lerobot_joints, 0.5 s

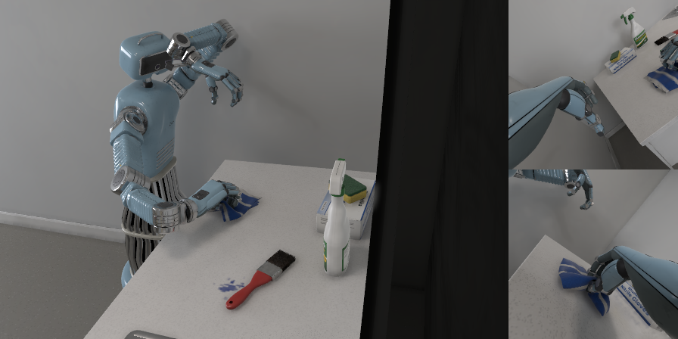R joints 52 68 2 38 126 -105 -83, 557 -411 27, 16 42 -89, 31 83 45, 0, tips 16 77 125, 24 91 127, 6 93 127, -11 91 122, -28 94 107. L joints 139 46 -67 115 87 -98 95, 441 -80 223, 0 0 -100, -100 9 0, 59, tips 16 -51 128, 25 -127 127, 7 -127 127, -11 -128 123, -27 -131 106. Torso joints 254. Camera 1051 -1419 758, -32 81 -49, 94 32 -8
{"right_j1.pos": 51.7, "right_j2.pos": 67.8, "right_j3.pos": 1.7, "right_j4.pos": 37.5, "right_j5.pos": 125.9, "right_j6.pos": -105.0, "right_j7.pos": -83.3, "right_grip.pos": 0, "right_thumb_x.pos": 16.1, "right_thumb_y.pos": 76.5, "right_thumb_z.pos": 124.9, "right_index_x.pos": 24.2, "right_index_y.pos": 90.7, "right_index_z.pos": 126.7, "right_middle_x.pos": 6.4, "right_middle_y.pos": 92.6, "right_middle_z.pos": 126.9, "right_ring_x.pos": -11.0, "right_ring_y.pos": 91.2, "right_ring_z.pos": 122.4, "right_little_x.pos": -28.0, "right_little_y.pos": 94.1, "right_little_z.pos": 106.7, "left_j1.pos": 138.7, "left_j2.pos": 45.5, "left_j3.pos": -66.7, "left_j4.pos": 114.6, "left_j5.pos": 86.9, "left_j6.pos": -97.8, "left_j7.pos": 95.3, "left_grip.pos": 55, "left_thumb_x.pos": 16.2, "left_thumb_y.pos": -51.2, "left_thumb_z.pos": 127.8, "left_index_x.pos": 24.8, "left_index_y.pos": -127.1, "left_index_z.pos": 127.0, "left_middle_x.pos": 6.5, "left_middle_y.pos": -127.2, "left_middle_z.pos": 127.2, "left_ring_x.pos": -11.0, "left_ring_y.pos": -127.9, "left_ring_z.pos": 122.6, "left_little_x.pos": -27.2, "left_little_y.pos": -130.6, "left_little_z.pos": 106.3, "t1.pos": 253.7}

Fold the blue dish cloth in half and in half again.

{"right_j1.pos": 51.7, "right_j2.pos": 67.8, "right_j3.pos": 1.7, "right_j4.pos": 37.5, "right_j5.pos": 125.9, "right_j6.pos": -105.0, "right_j7.pos": -83.3, "right_grip.pos": 0, "right_thumb_x.pos": 17.1, "right_thumb_y.pos": 86.1, "right_thumb_z.pos": 120.8, "right_index_x.pos": 23.0, "right_index_y.pos": 84.3, "right_index_z.pos": 123.8, "right_middle_x.pos": 5.6, "right_middle_y.pos": 109.2, "right_middle_z.pos": 130.6, "right_ring_x.pos": -11.0, "right_ring_y.pos": 108.5, "right_ring_z.pos": 127.2, "right_little_x.pos": -28.3, "right_little_y.pos": 110.1, "right_little_z.pos": 107.8, "left_j1.pos": 138.7, "left_j2.pos": 45.5, "left_j3.pos": -66.7, "left_j4.pos": 114.6, "left_j5.pos": 86.9, "left_j6.pos": -97.8, "left_j7.pos": 95.3, "left_grip.pos": 55, "left_thumb_x.pos": 16.3, "left_thumb_y.pos": -50.9, "left_thumb_z.pos": 127.8, "left_index_x.pos": 24.8, "left_index_y.pos": -127.4, "left_index_z.pos": 127.4, "left_middle_x.pos": 6.5, "left_middle_y.pos": -126.8, "left_middle_z.pos": 127.2, "left_ring_x.pos": -11.1, "left_ring_y.pos": -127.8, "left_ring_z.pos": 122.6, "left_little_x.pos": -27.1, "left_little_y.pos": -130.4, "left_little_z.pos": 106.4, "t1.pos": 253.7}
